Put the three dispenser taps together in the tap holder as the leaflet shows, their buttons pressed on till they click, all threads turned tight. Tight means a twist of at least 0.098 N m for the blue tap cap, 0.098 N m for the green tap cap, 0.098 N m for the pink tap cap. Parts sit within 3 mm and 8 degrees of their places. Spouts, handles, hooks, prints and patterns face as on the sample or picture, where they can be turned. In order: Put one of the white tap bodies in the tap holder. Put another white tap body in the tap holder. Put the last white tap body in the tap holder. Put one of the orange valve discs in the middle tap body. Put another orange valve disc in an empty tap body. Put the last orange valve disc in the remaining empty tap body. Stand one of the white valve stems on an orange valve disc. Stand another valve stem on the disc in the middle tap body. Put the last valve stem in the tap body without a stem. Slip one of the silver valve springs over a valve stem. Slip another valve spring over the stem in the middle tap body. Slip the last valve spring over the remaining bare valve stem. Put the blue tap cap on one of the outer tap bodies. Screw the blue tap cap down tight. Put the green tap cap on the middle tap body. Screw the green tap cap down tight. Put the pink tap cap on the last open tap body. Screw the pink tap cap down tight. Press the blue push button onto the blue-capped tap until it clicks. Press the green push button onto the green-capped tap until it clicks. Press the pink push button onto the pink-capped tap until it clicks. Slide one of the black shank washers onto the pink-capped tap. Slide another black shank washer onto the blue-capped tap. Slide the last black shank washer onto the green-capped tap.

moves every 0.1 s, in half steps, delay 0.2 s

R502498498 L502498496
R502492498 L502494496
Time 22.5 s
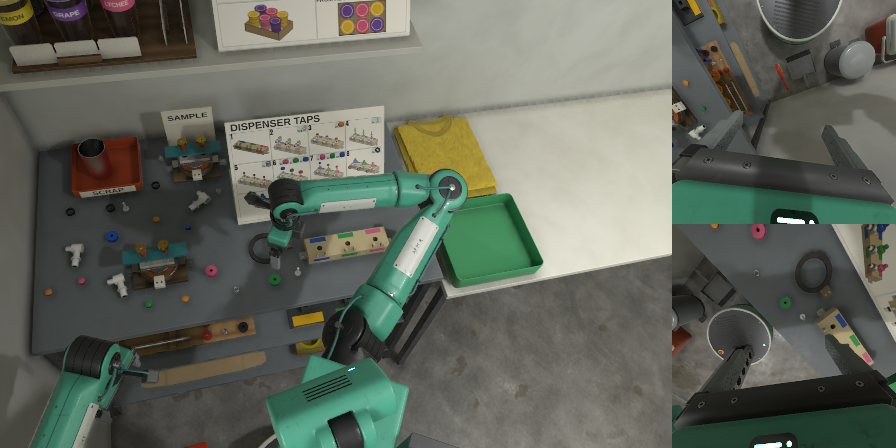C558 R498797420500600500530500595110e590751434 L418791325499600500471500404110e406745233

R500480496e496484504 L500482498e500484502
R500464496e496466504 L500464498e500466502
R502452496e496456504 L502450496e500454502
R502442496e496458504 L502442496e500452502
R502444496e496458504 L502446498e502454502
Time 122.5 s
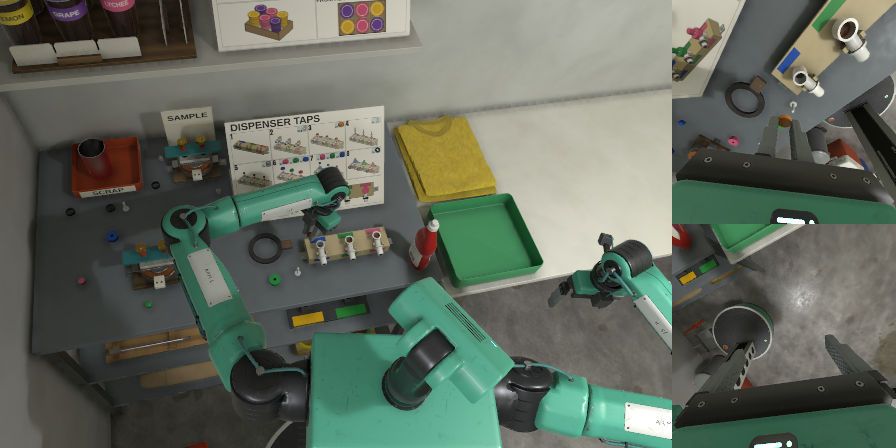C558 R670775378500600500600500499110e710729295 L518825445479597490569507428017e447765407

L520538504
L506526501
L502516498502500500500
L500506500
hold
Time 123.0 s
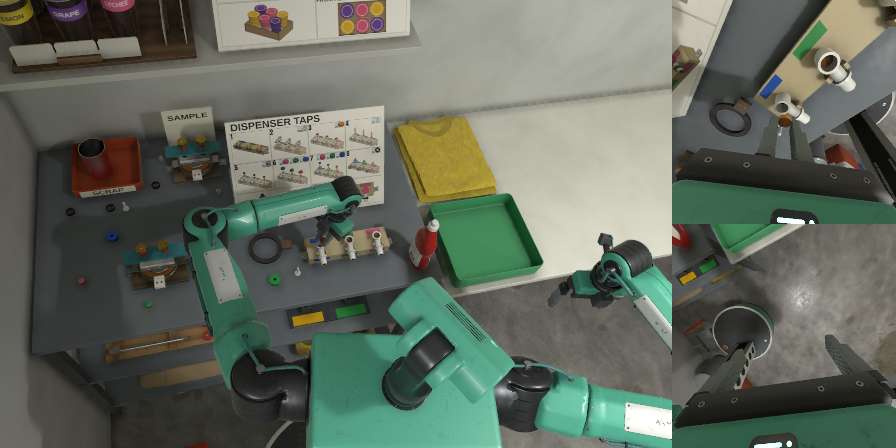C558 R670775378500600500600500499110e710729294 L524835446479597490569508428017e453770409

hold
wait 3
L496498498
L494500495
L494500495
hold
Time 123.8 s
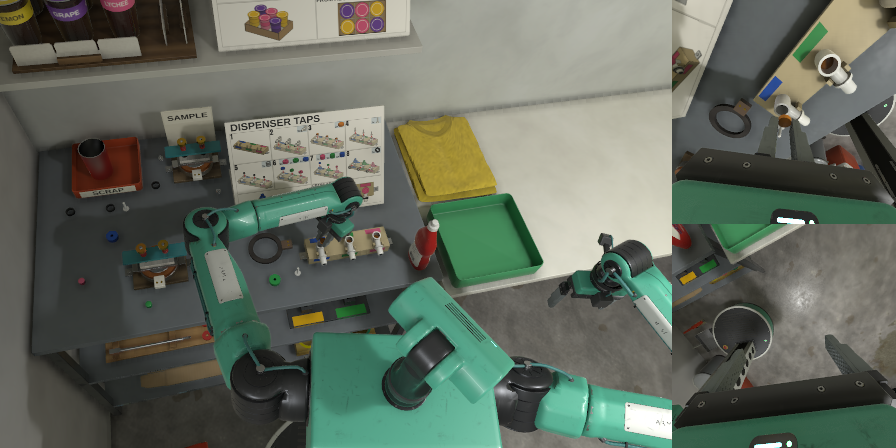C558 R670775378500600500600500499110e710729295 L524835446479597491569508428017e453770409

hold
hold
L496502500
L494504501
L494508501500500498500
L496508500
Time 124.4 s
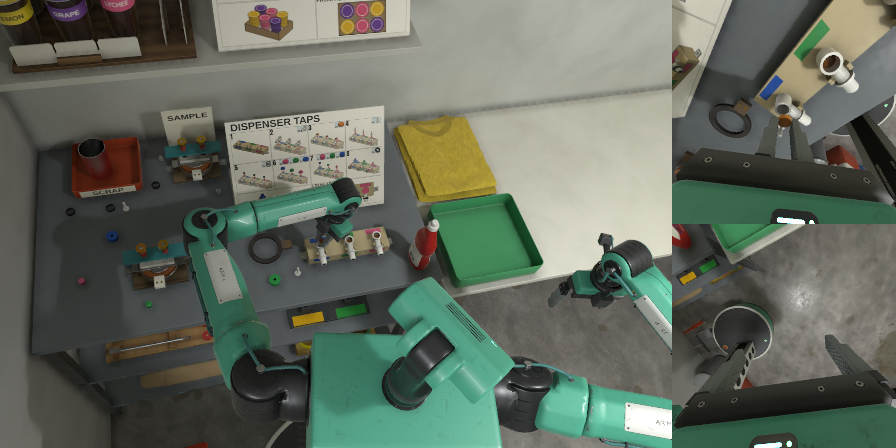C558 R670775378500600500600500499110e710729295 L523836446479597491569508428017e452770409

L496510500
L496510500
L496510500
L496508500
L496508500
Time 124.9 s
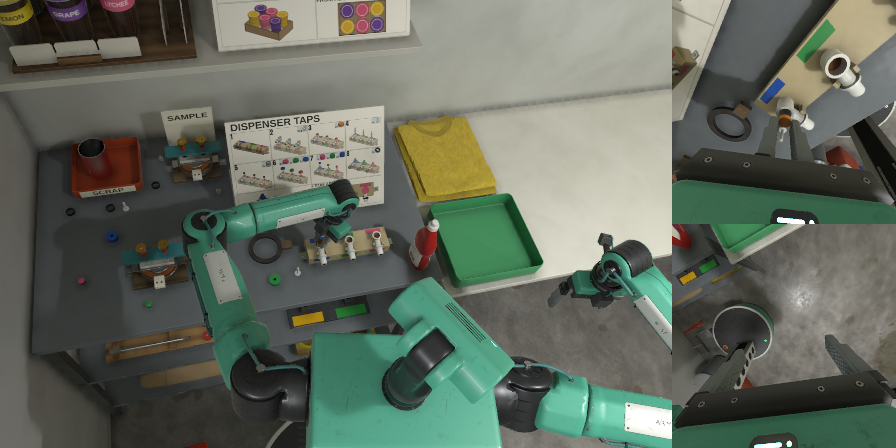C558 R670775378500600500600500499110e710729295 L523839447480597491569508428017e452772409

L498510500
L498508500
L498506498
L498502498
hold
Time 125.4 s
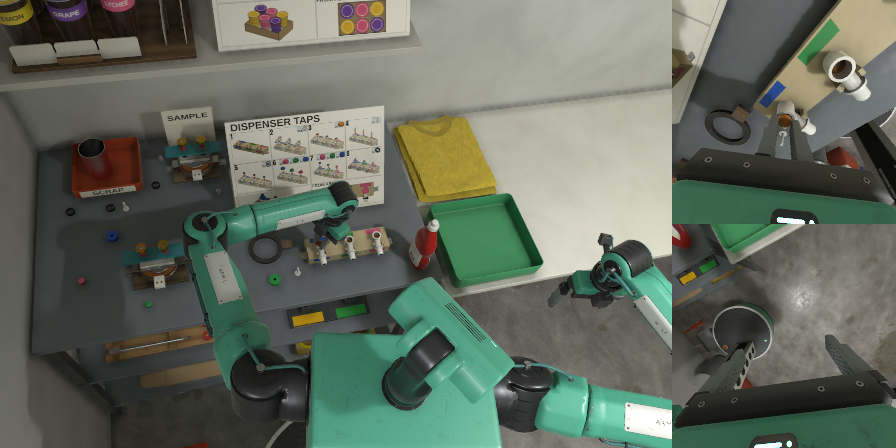C558 R670775378500600500600500499110e710729295 L522841447480597491569508428017e452773408

hold
L498498500502500498508
hold
L498498498500500500500
hold
hold
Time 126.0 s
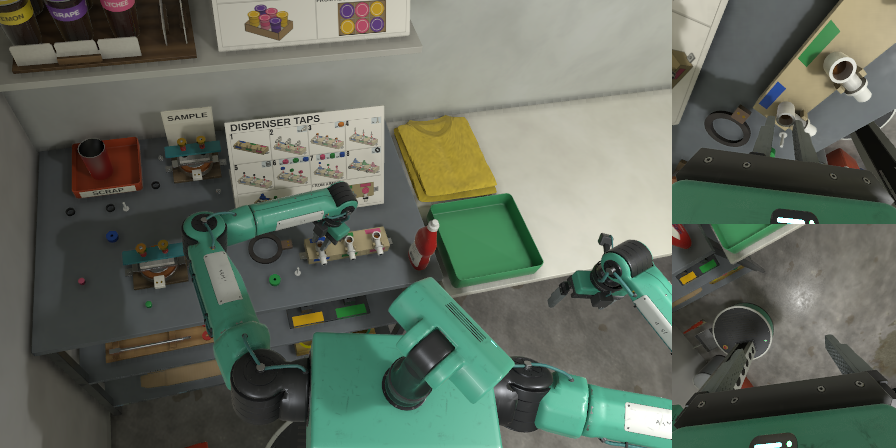C558 R670775378500600500600500499110e710729295 L522841447480598492569508428025e452773408

hold
L498488498
L494480495500500498500
L484482482503500492500
L470490464505500489497
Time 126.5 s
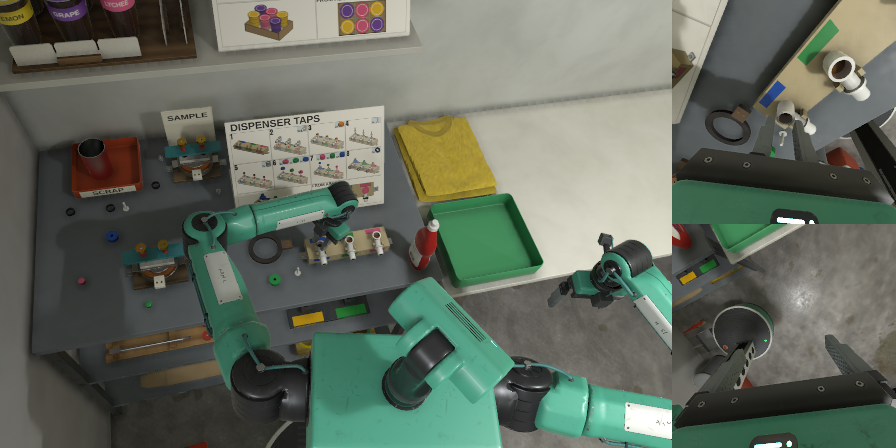C558 R670775378500600500600500499110e710729295 L522839447480598491569508428025e452772408

L453502451508502485500
L448508444508502483500
L452512446506500483500
L461514455504500486500
L473518469503500490500
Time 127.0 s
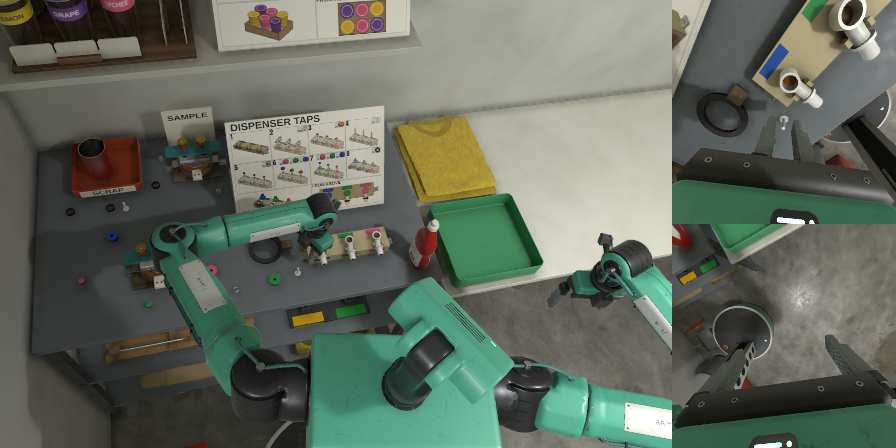C558 R670775378500600500600500499110e710729294 L512840436493600498569503428022e432773397

L482520480503500492500
L491516489503500494500
L496512496
hold
hold
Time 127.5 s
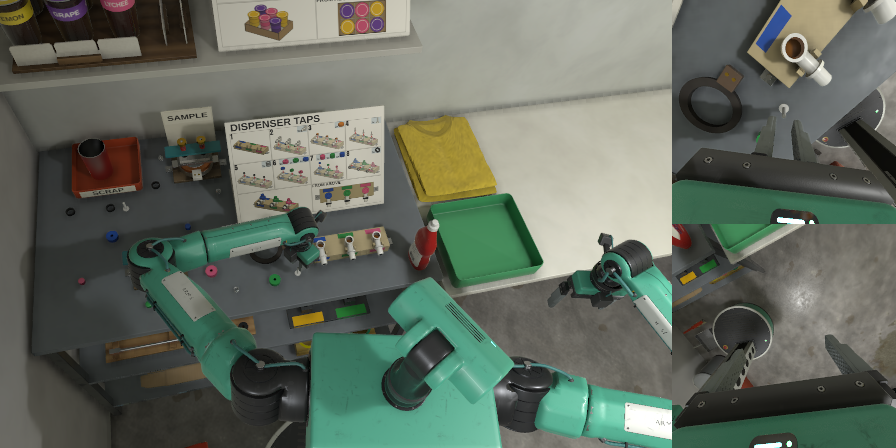C558 R670775378500600500600500499110e710729295 L508845431500600500569500428022e425775390

L498498498
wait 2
L498506500
L498514500500500498500
L498522500
L496526498
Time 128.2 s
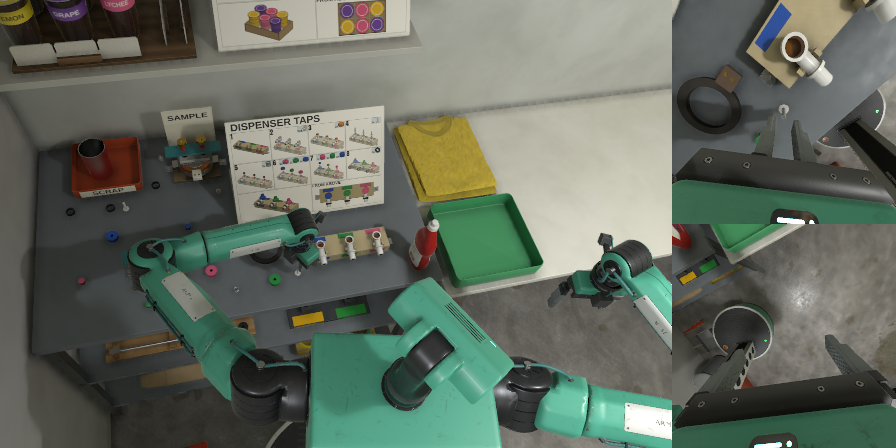C558 R670775378500600500600500499110e710729295 L508846431500600500569500428022e426776390

L498526498
L498522498
L500514498
L498510498
hold
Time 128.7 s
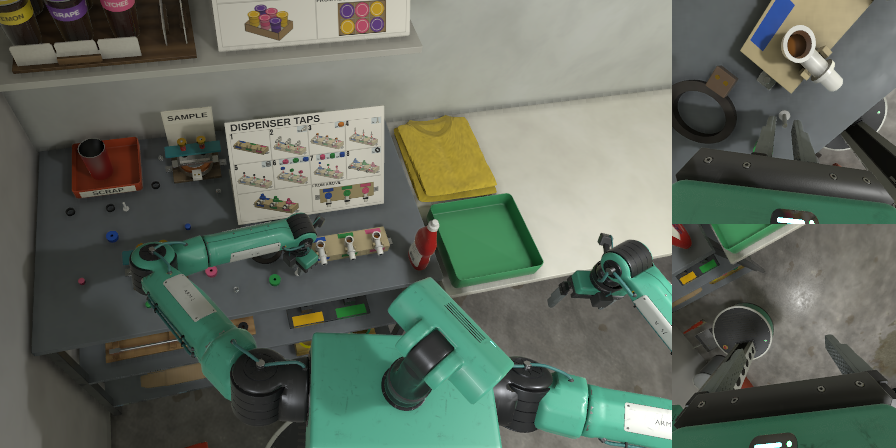C558 R670775378500600500600500499110e710729295 L508852431500600500569500428022e426779390

hold
L498498498500500500478
hold
hold
hold
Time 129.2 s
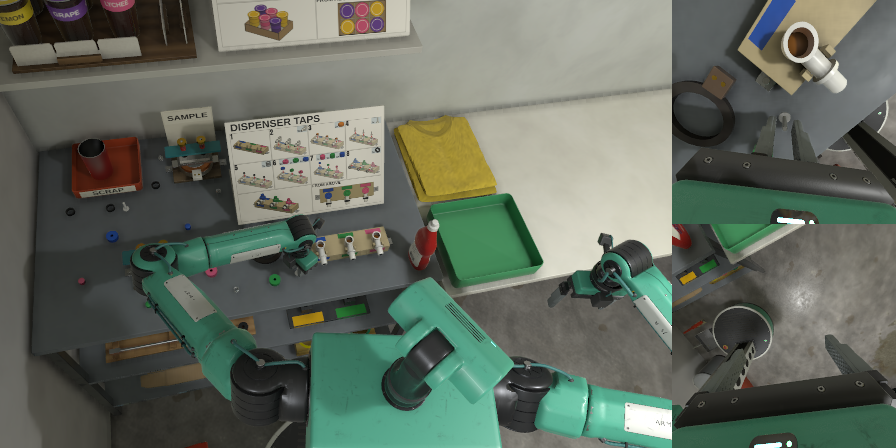C558 R670775378500600500600500499110e710729295 L508853431500600500569500428006e426779390

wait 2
L498488498
L500474500
L506450505504500500500e501472510
L515432512506500501500
L533426528508500503500
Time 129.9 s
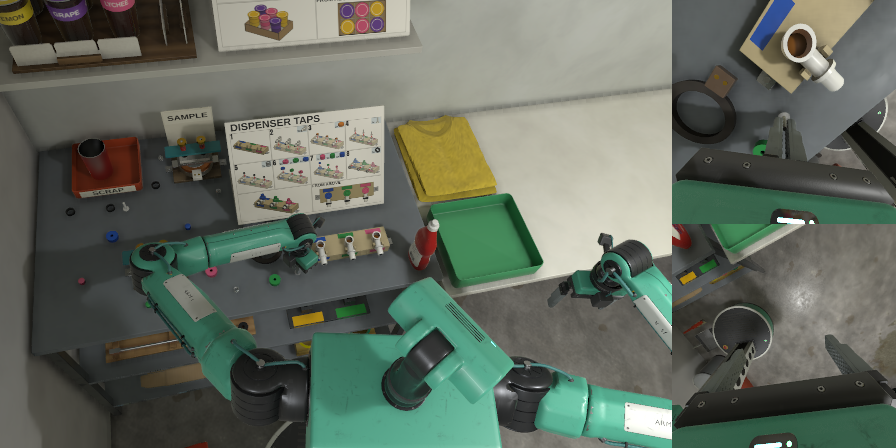C558 R670775378500600500600500499110e710729295 L508850432500600500569500428005e426777390

L550432542508500503500
L555444548508500503500
L552458544506500501500
L540476535506498501500
L527492525
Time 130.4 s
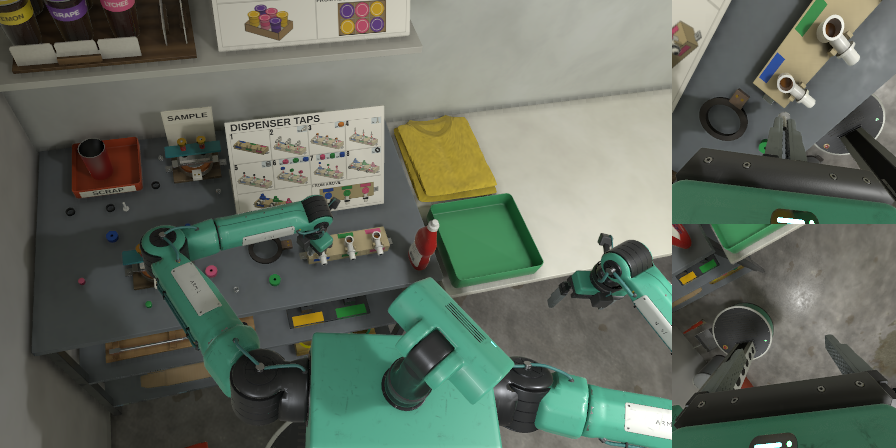C558 R670775378500600500600500499110e710728295 L519833441498600507569506428005e436770400

L512504515504500500500
L503508506
hold
hold
hold
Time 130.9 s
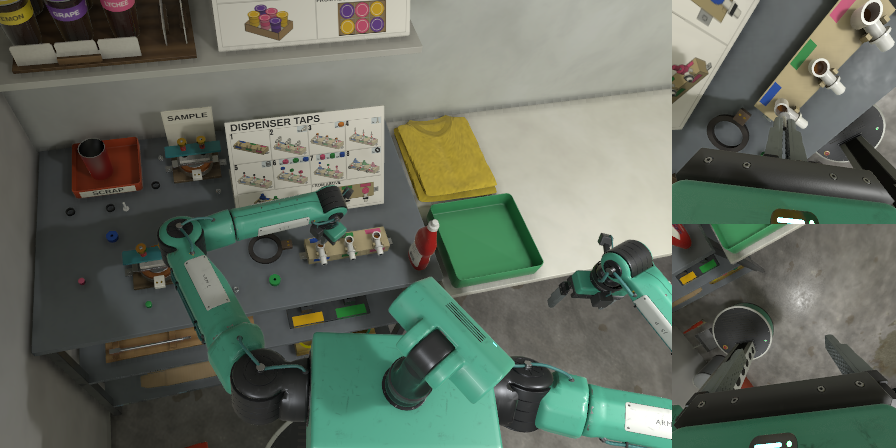C558 R670775378500600500600500499110e710728294 L524832446498600509569508428005e441771403

L498502500
L496504502
L496508502
L494508501
L496508502
L496508500
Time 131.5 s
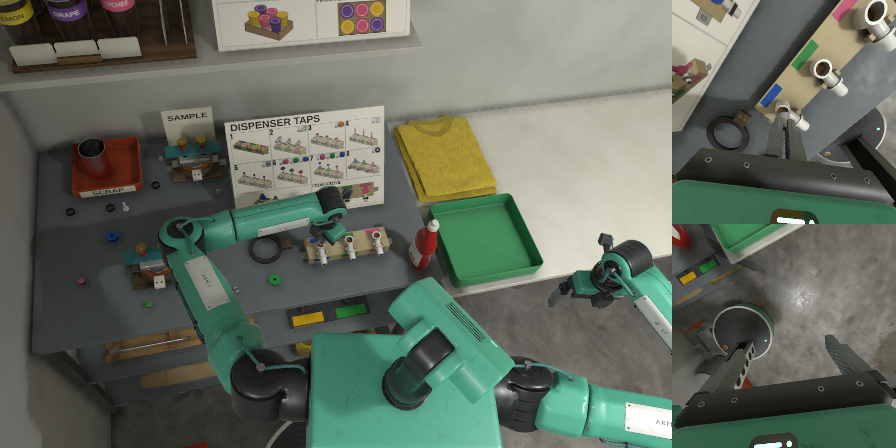C558 R670775378500600500600500499110e710728294 L524834447498600509569508428005e441771403

L498510500
L496510500
L498510500
L498510500502500500500
L498508500
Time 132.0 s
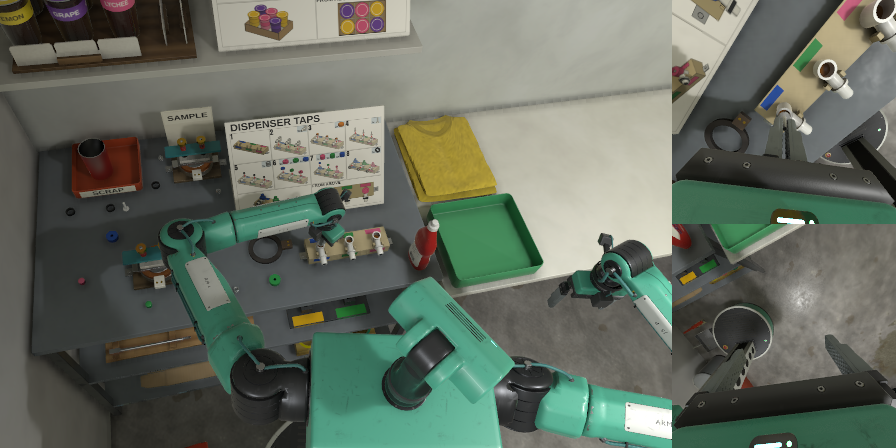C558 R670775378500600500600500499110e710728294 L523837447498600509569508428005e441773402

L498508498
L498510498
L498510500
L498508500
L498506498
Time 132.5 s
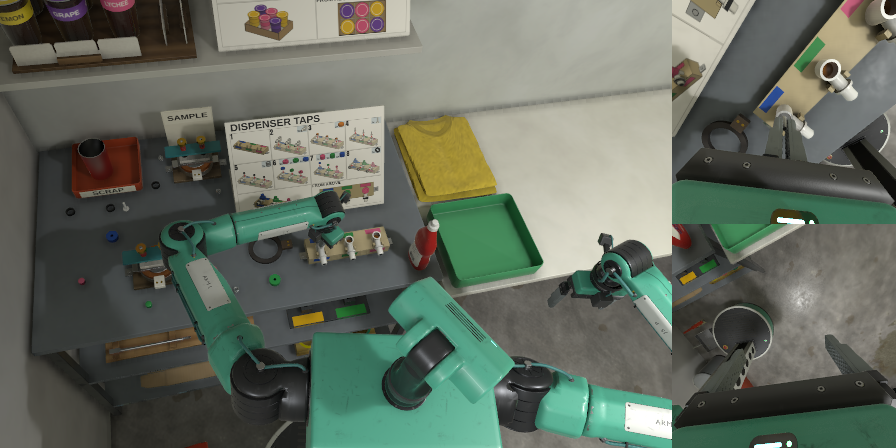C558 R670775378500600500600500499110e710728294 L523840448497599510569509428005e441774402

L498504498
hold
hold
hold
L498498498500500500512
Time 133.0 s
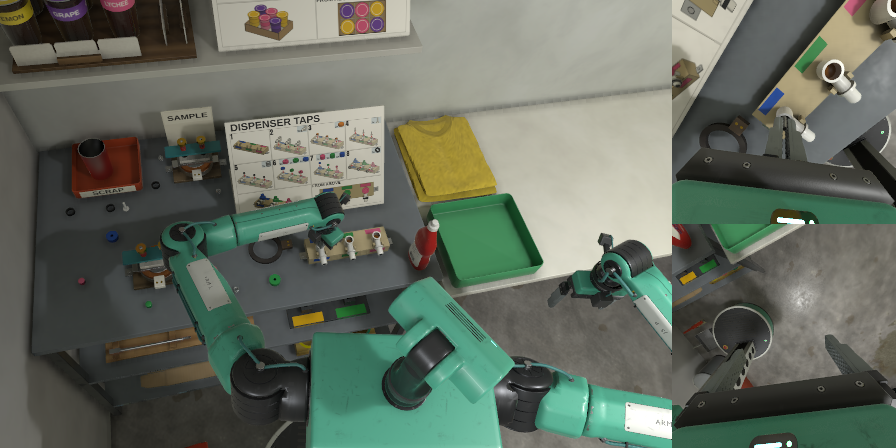C558 R670775378500600500600500499110e710728294 L523841448497599510569509428005e441775402

hold
hold
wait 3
L496486498
L496472498
L490450503502494498500
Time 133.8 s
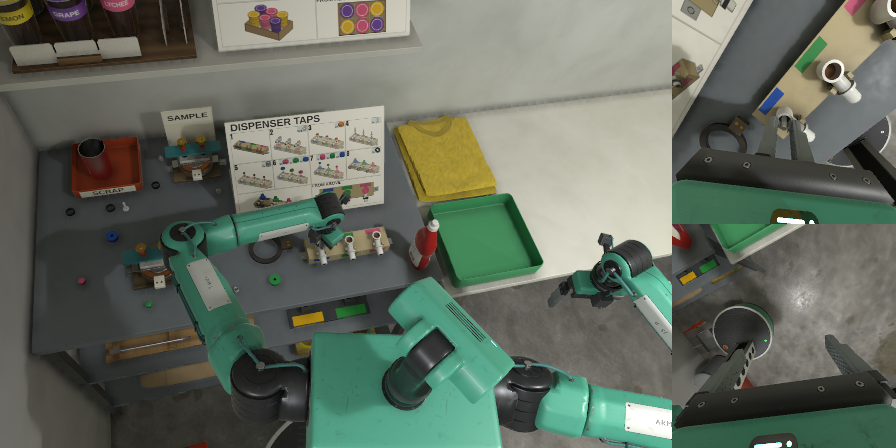C558 R670775378500600500600500499110e710728294 L523840448497599510569509428017e441774402

L477434508504486498506
L449428521506480497500
L424434530509476495500
L407446540509474495500
L401456543509472495500e448474464
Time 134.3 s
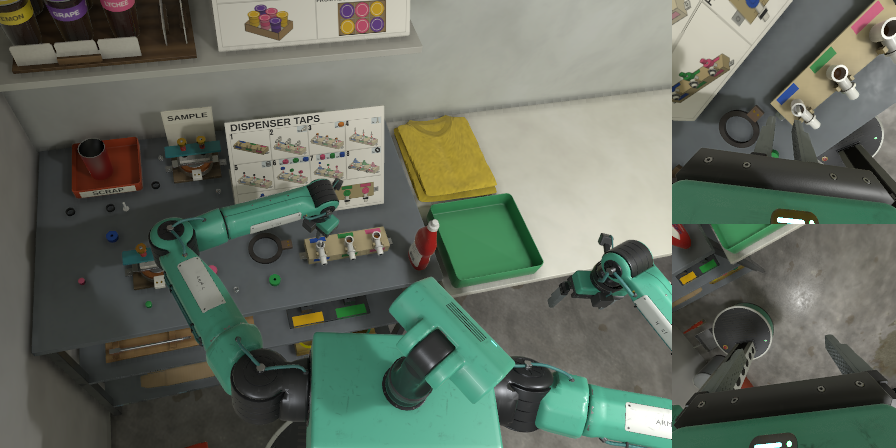C558 R670775378500600500600500499110e710728294 L514825452498599514578510439023e433767399

L396464545511472495500e448478460
L396470545511474495500e450482458
L397474543509474493500
L394474545509474493500
L394476545509474493500
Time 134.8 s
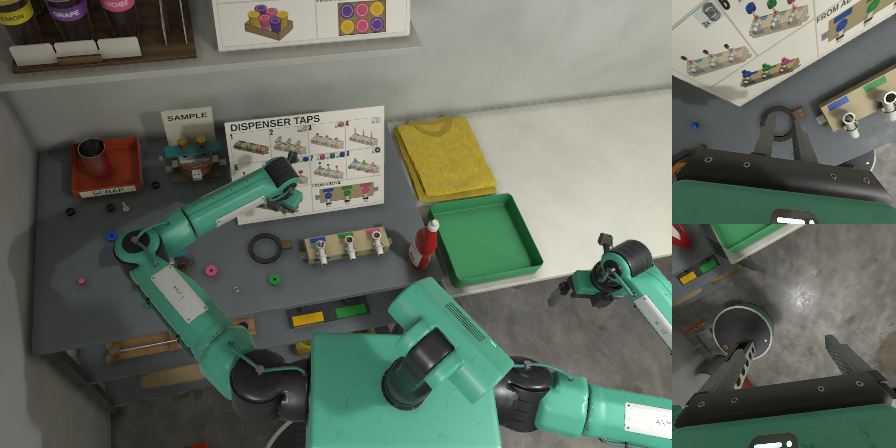C558 R670775378500600500600500499110e710728294 L487816464499598522591510460023e420762388

L396478545511474493500
L396478547511474491500
L394478547509474491500
L394480545509474491500
L394482545509474491500
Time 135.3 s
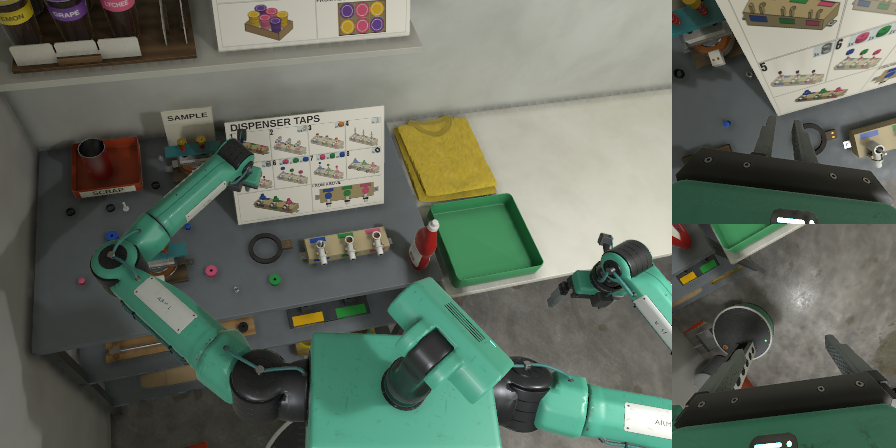C558 R670775378500600500600500499110e710728294 L460810476500596530599505483023e412761380

L394482545509474491500
L396482547511474491500e498492500
L396484547511474491500
L394484547509474491500
L394486545509476489500
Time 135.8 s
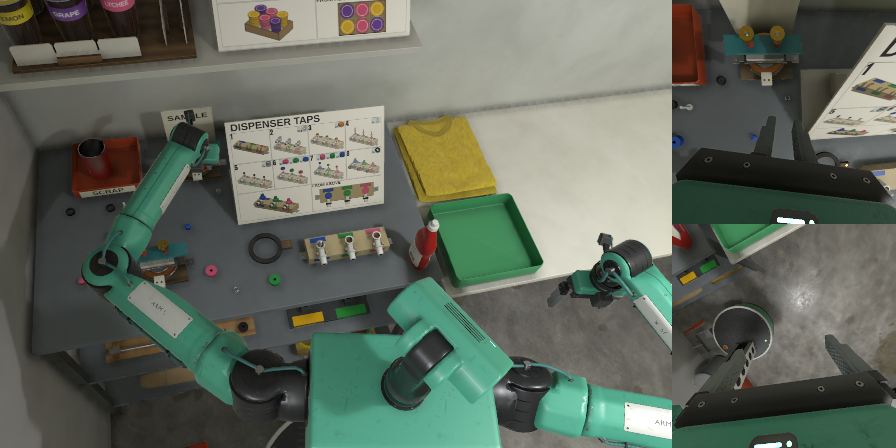C558 R670775378500600500600500499110e710728294 L432806489500593537600497507023e410760377

L396486545509476489500
L407488540509478491500
L422490534509482493500
L441492526507486495500
L458494520505488494500
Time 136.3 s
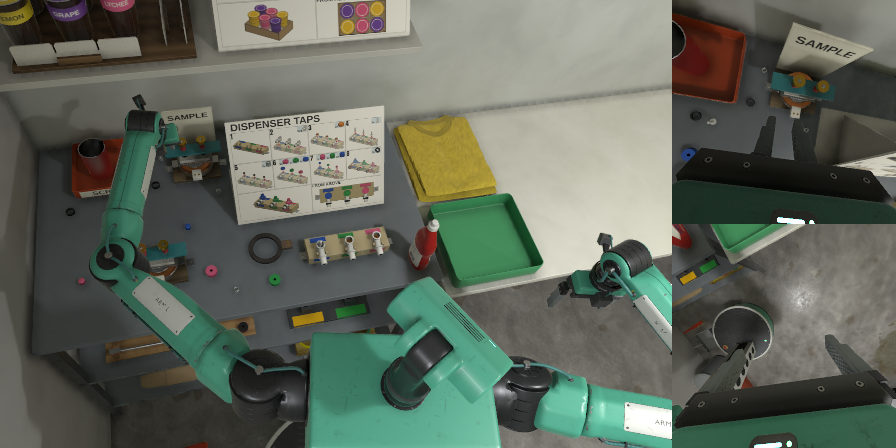C558 R670775378500600500600500499110e710728294 L407804500501590544595486526023e414760383

L472496513
L483498506502496498500
hold
hold
hold
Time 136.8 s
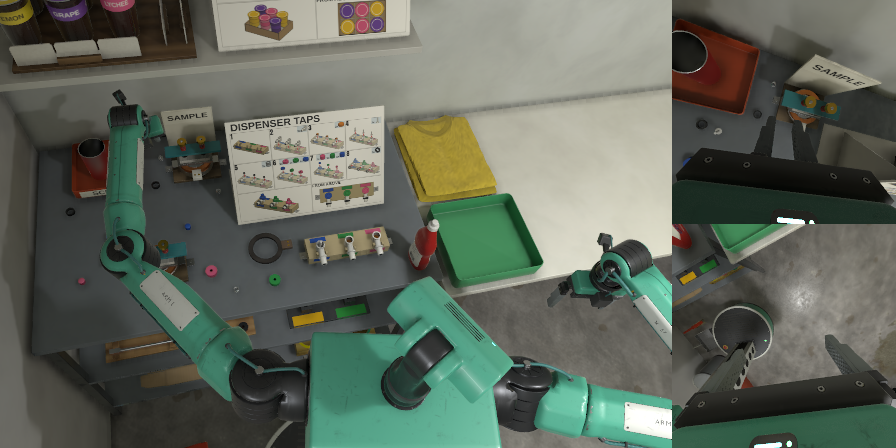C558 R670775378500600500600500499110e710728294 L400803503501589546593482532023e418759386

hold
L500498498
L502498498
hold
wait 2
L488498485498498502500
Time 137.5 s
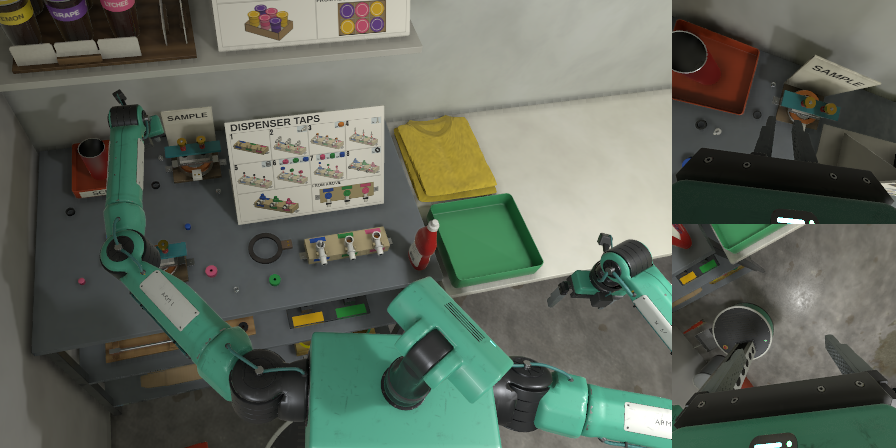C558 R670775378500600500600500499110e710728294 L400803503501589546593482532023e418759386

L473502473496498502500
L458512461494496501500
L449526452492494503500
L440542445490494503500
L438554443488494503500
L438566445487492505500
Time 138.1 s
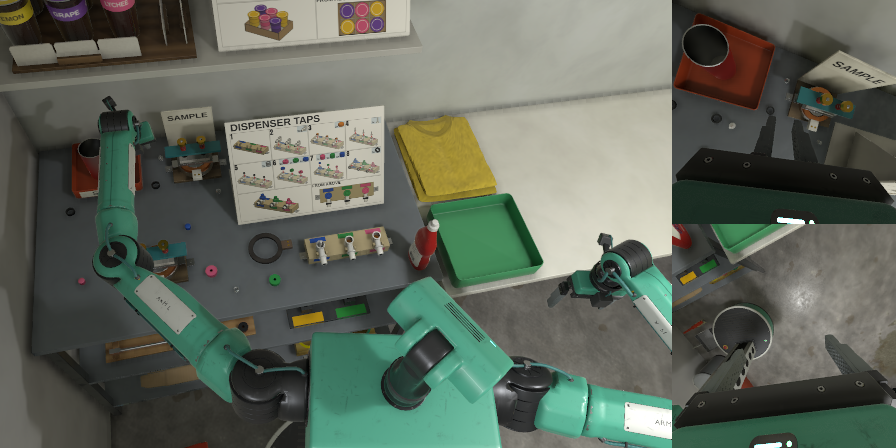C558 R670775378500600500600500499110e710728294 L390807495498591541592486536023e413761381

L445574450487492505500
L451582454487492505500
L460586463489492505500
L473582473489494505500
L486572482491494505500
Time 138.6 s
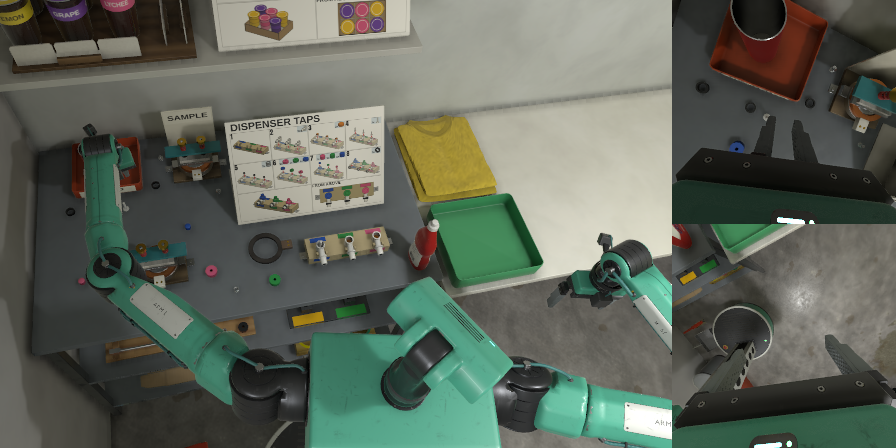C558 R670775378500600500600500499110e710728294 L376827482492595530590494543023e412767378

L495556491494496503500
L496542496496496504500
L500526498
L502514496498498502500
L500504496
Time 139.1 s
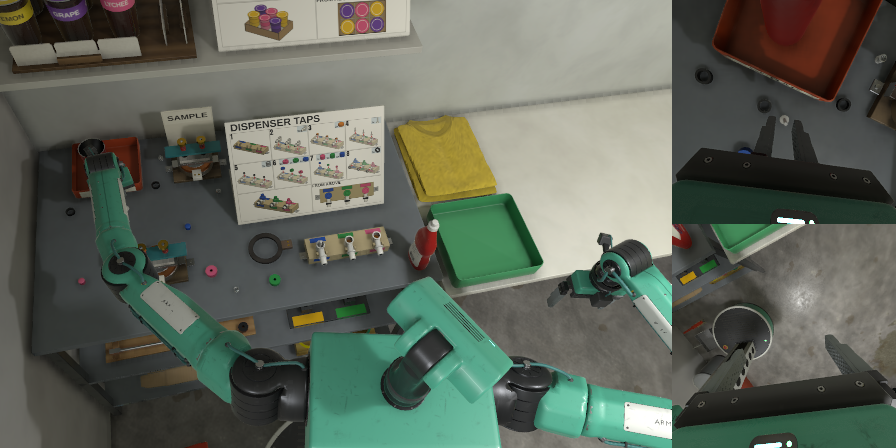C558 R670775378500600500600500499110e710728294 L372843479488596524588499547023e417772383

hold
hold
hold
L506502499
L512508497
L510518497
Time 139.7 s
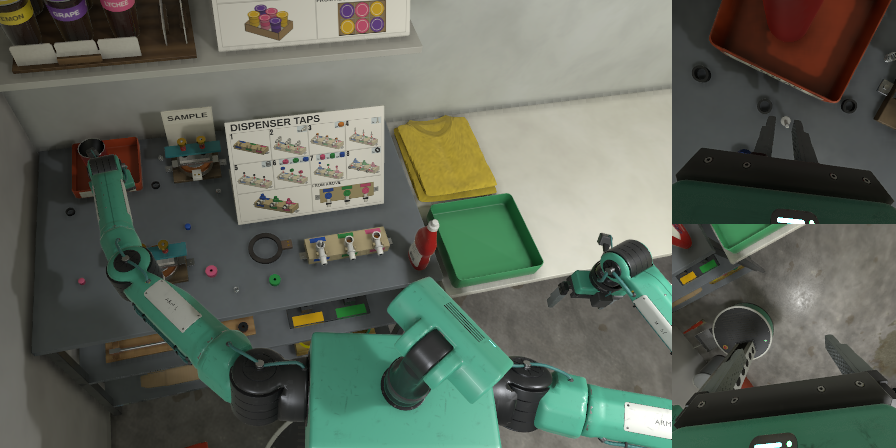C558 R670775378500600500600500499110e710728294 L372844479488597523588500548023e418773384

L504524496
L502524498
L504520498
L502514498
L500510496
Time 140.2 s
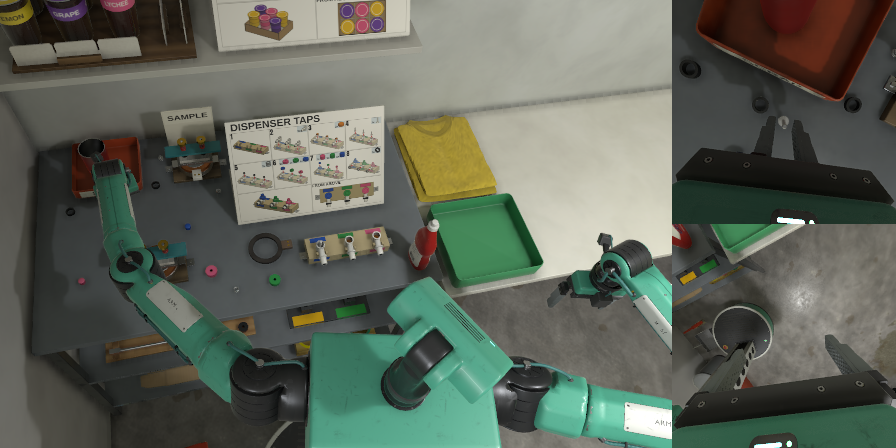C558 R670775378500600500600500499110e710728294 L374850479488597523588500548023e420776385

L500506496
hold
hold
L502498498500500500477
hold
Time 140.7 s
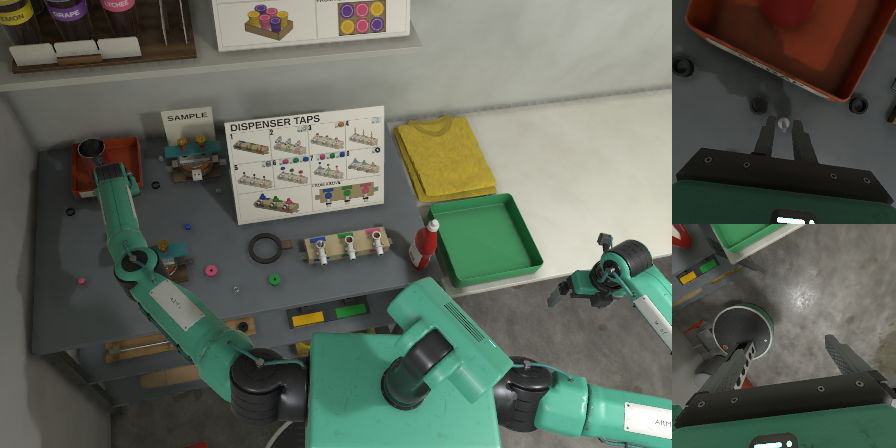C558 R670775378500600500600500499110e710728294 L374853479488597523588500548023e421777385

hold
hold
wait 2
L500484496
L504470496
L521452494
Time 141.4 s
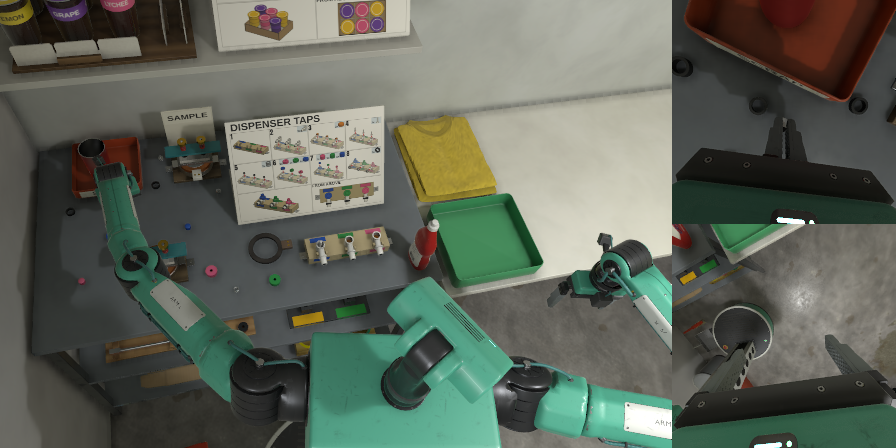C558 R670775378500600500600500499110e710728294 L374853479488597523588500548005e420776385

L543442489
L572444482502500500500
L597454480
L609464480
L613470480
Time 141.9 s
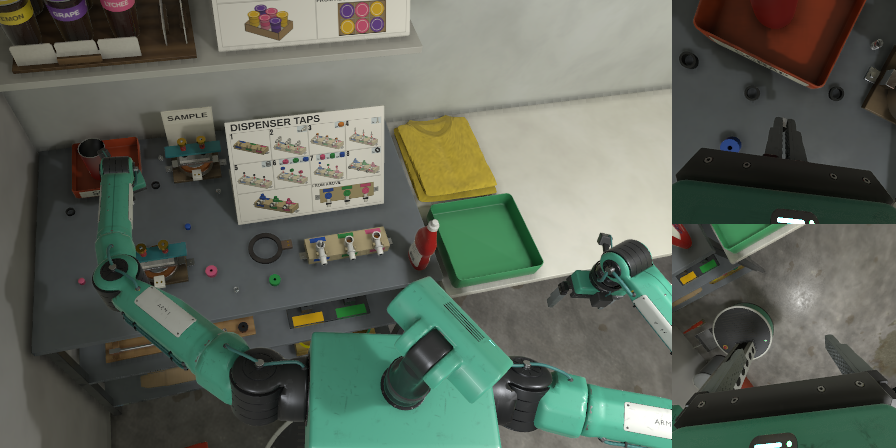C558 R670775378500600500600500499110e710728294 L385841477487596524588500548005e409770373

L613476480500500498500e488484485
L613480480
L613482478502500500500
L615484478
L615484480
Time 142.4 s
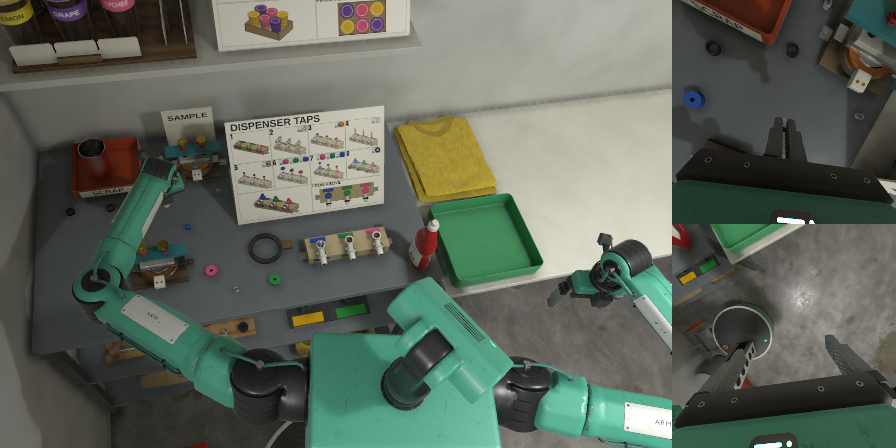C558 R670775378500600500600500499110e710729295 L414834473487596525588500548005e405767368

L615486480
L613488480500500498500
L611488480502500500500
L613488480e523504533
L613488478e528502539
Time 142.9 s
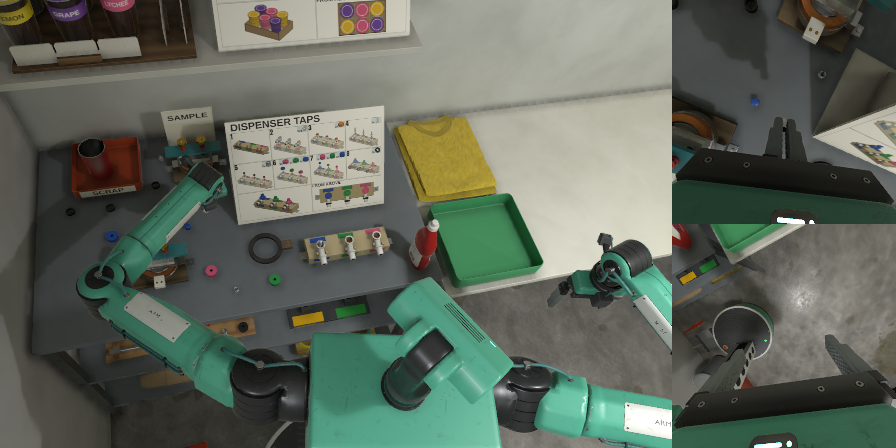C558 R670775378500600500600500499110e710728295 L444831468487596526588499548005e408768372

L613490478e533504544
L611492480502500500500
L611492480
L611492480
L611492480
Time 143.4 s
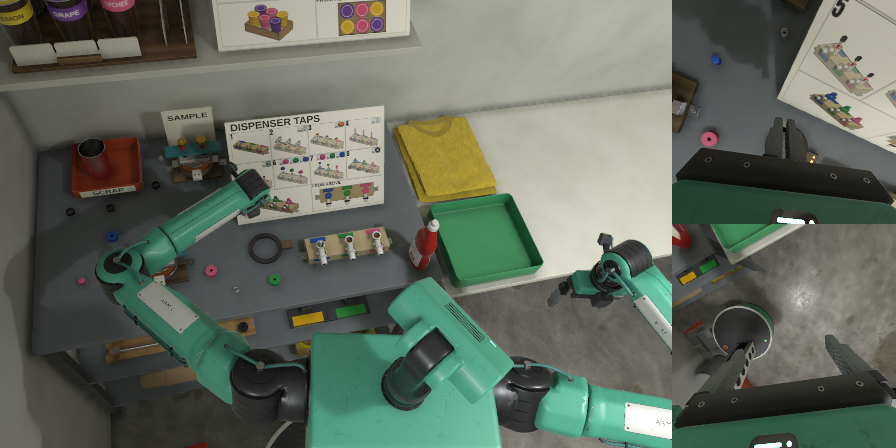C558 R670775378500600500600500499110e710728295 L474828463486595528588499548005e417770383

L611494480502500500500
L613494480
L613496478e571508554
L611496480502500500500
L609500480
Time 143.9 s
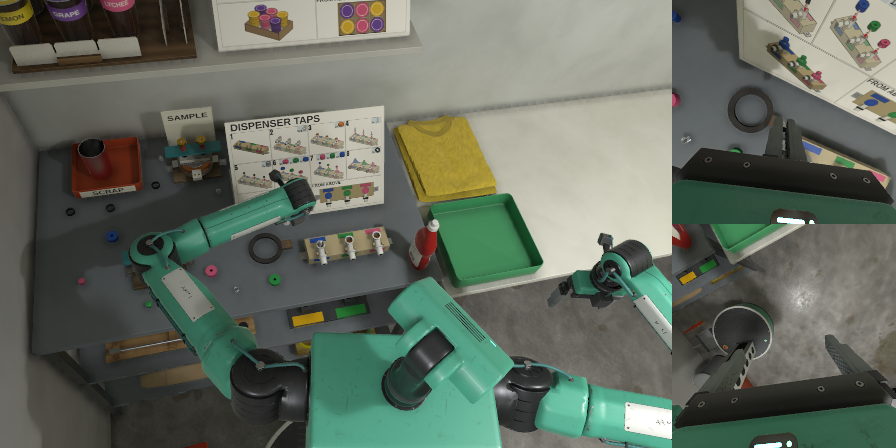C558 R670775378500600500600500499110e710728295 L504827458486595529588499548005e433773397

L611502480
L609504480502500500500
L596508482
L580512485
L558516488502500498500
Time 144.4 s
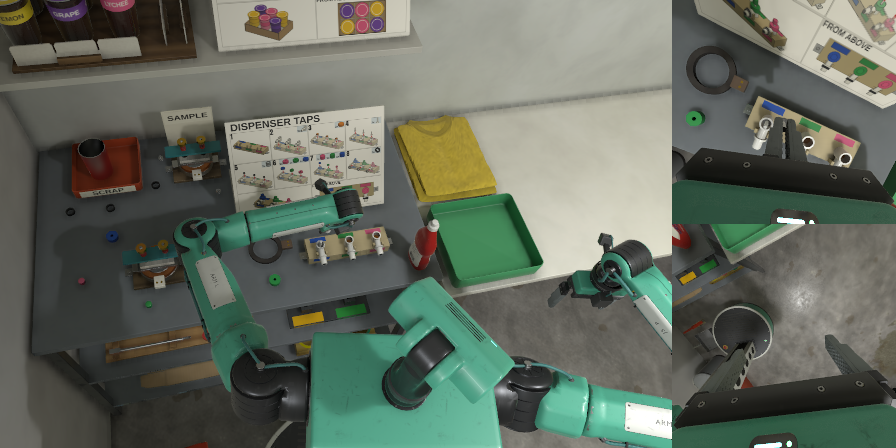C558 R670775378500600500600500499110e710728294 L533827454485594530587498548005e455777408

L541516492
L523514496
L508512497
L500506498
hold
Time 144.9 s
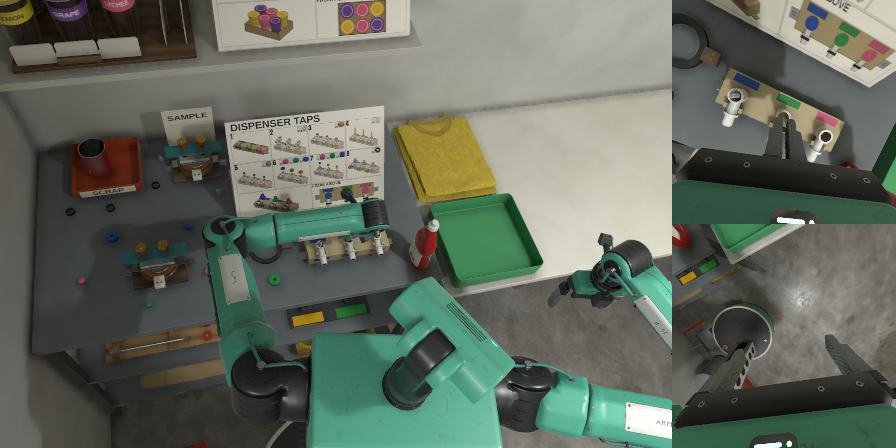C558 R670775378500600500600500499110e710728295 L545832452485594531587498549005e464780410

L498498498
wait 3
L496498498
hold
L496498498
hold
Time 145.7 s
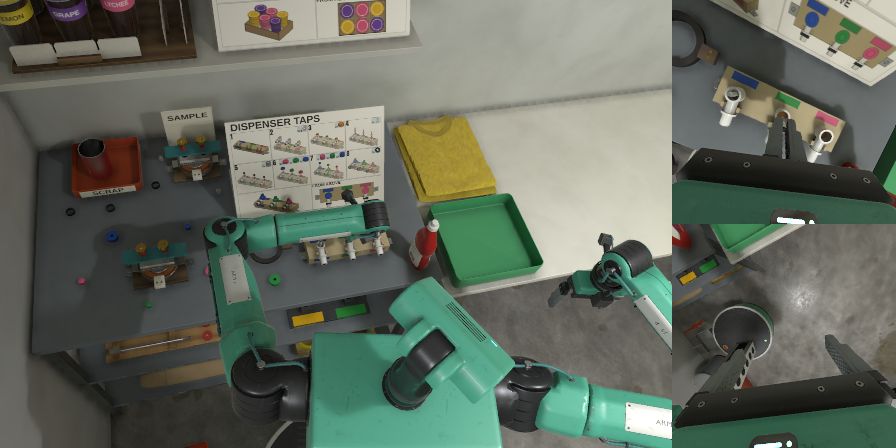C558 R670775378500600500600500499110e710728295 L545832452485594531587497548005e463780410

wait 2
L496500500
L496504504500500502500
L496506504
L498508504
L496508502
L496508502
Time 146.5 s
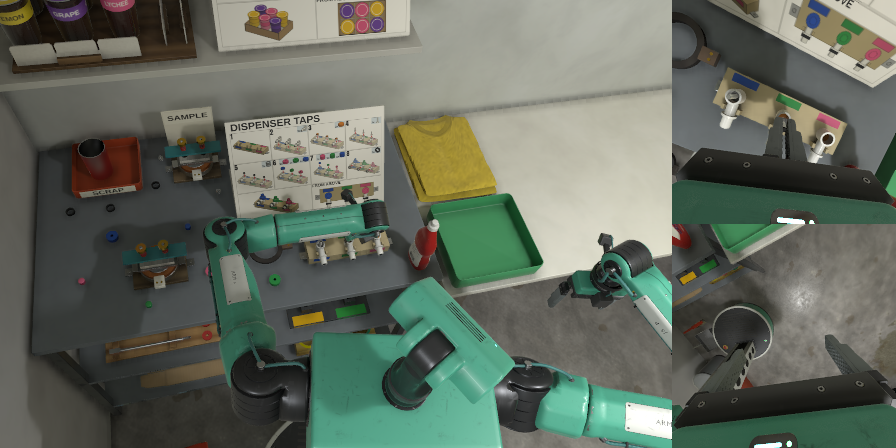C558 R670775378500600500600500499110e710728295 L545834453485594531587498548005e464781410

L496508502
L498510500
L498508500
L498508498
L498508498
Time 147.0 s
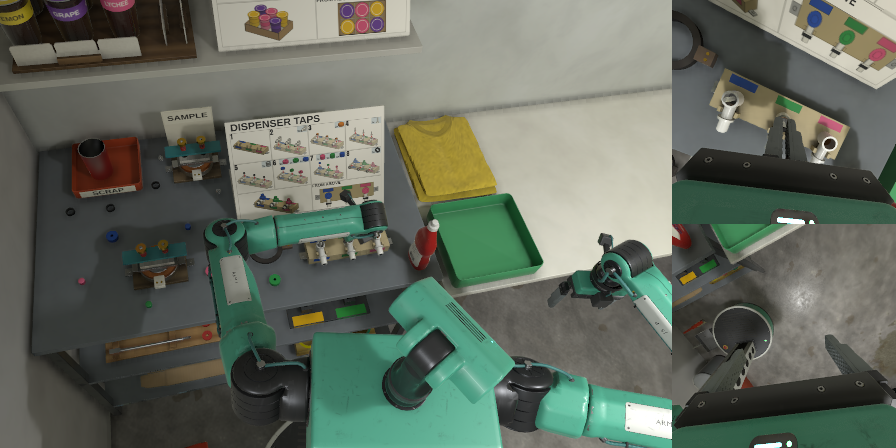C558 R670775378500600500600500499110e710728295 L545836454485594531587498548005e464782410

L498510498
L498510500
L498510500
L498508500
L498506498
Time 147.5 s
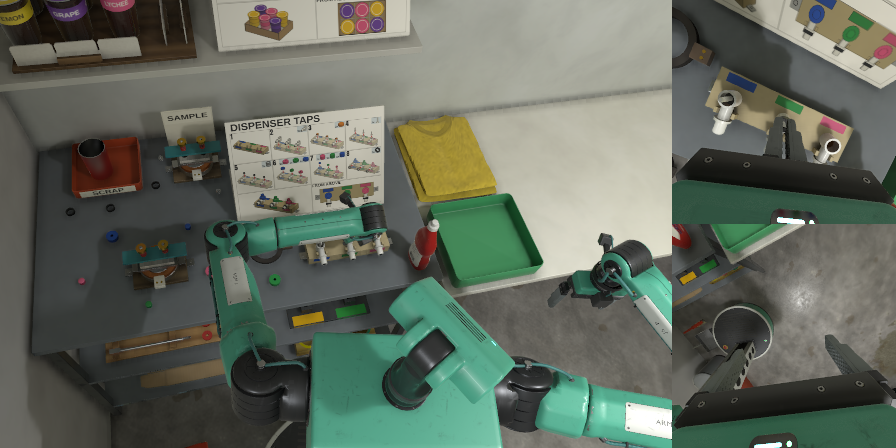C558 R670775378500600500600500499110e710728295 L544839454484594531587498548005e464783409

L498504498
hold
hold
hold
L498498498500500500512
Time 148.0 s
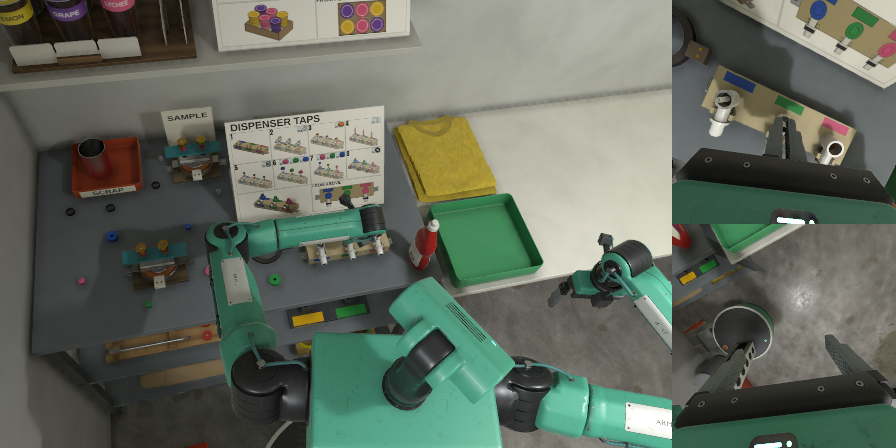C558 R670775378500600500600500499110e710728295 L544841454485594531587498548005e464784409

hold
hold
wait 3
R498498500
R497500510502504504500
R495506528505512511500
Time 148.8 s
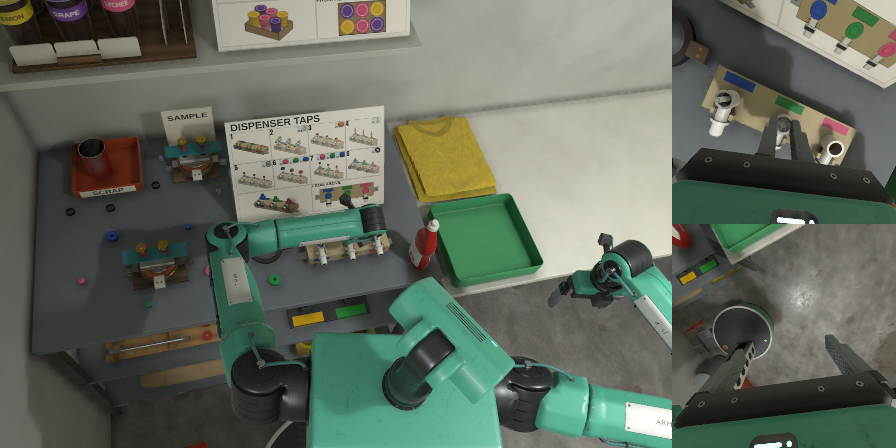C558 R670775378500600500600500499110e710728295 L544841454484594531587499548017e464784409

R495512550508522517500e515532530
R492518572512530523500e517544546 Le502492504
R492524594511540529500e520552558
R490532612510548533500e519556568
R486538627508552537500e515560582
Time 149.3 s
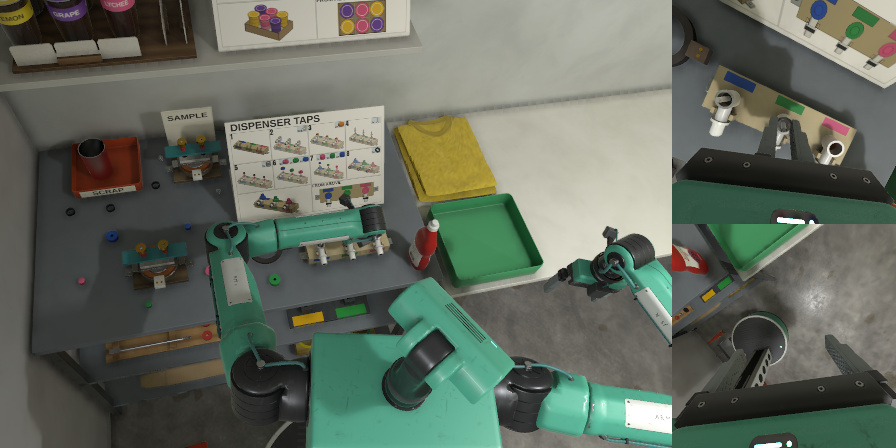C558 R669778391486599508597515482110e714736304 L545841454485594531588498548017e464783410

R483546639506558541500e512564590
R480554647501562544500
R477560650499564544500
R474568650493564542500e488568607
R470570648492562539500e480560606
